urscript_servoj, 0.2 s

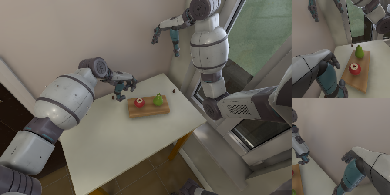R joints 42 20 15 130 25 -115 2, 593 -360 278, 0 0 -100, 100 0 0, 119, tips 21 -14 152, 30 130 154, 6 130 155. L joints 82 24 -77 91 88 -61 -20, 613 -125 86, -25 0 -97, -13 99 3, 27, tips 24 -25 133, 25 -91 135, 9 -54 93. Torso joints 489. Camera 229 197 723, 38 -47 -79, -72 -69 6
servoj([0.7247, 0.3405, 0.2589, 2.2696, 0.4378, -2.0060, 0.0334]) # right
rq_move(0) # right
set_thumb([0.021, -0.014, 0.152]) # right
set_index([0.030, 0.130, 0.154]) # right
set_middle([0.006, 0.130, 0.155]) # right
servoj([1.4246, 0.4220, -1.3470, 1.5926, 1.5282, -1.0662, -0.3456]) # left
rq_move(196) # left
set_thumb([0.024, -0.025, 0.133]) # left
set_index([0.025, -0.091, 0.135]) # left
set_middle([0.009, -0.054, 0.093]) # left
set_torso([0.489])

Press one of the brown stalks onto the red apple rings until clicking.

servoj([1.4237, 0.4236, -1.3419, 1.4978, 1.5354, -1.0178, -0.4056]) # left
rq_move(195) # left
